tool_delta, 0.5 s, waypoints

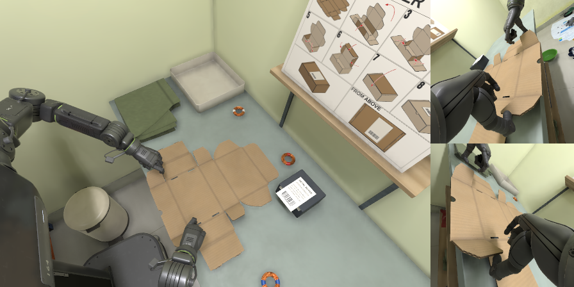R -91 806 167, 4 98 20, 23 -21 95, 28, tips 13 11 90, 13 67 92, 5 37 62, -8 34 55, -18 33 51. L -240 794 395, 18 98 -8, -89 20 41, 28, tips 13 -11 90, 13 -67 91, 5 -37 62, -8 -34 56, -18 -33 50. Base. Camera 1650, -2 84 55, 100 2 0

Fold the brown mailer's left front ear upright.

R472539549500500500499t501500500i500500500m500500499r500500500l500500500 L479523499501500499499i501500500m500500499r500500499l500500500 B500500500
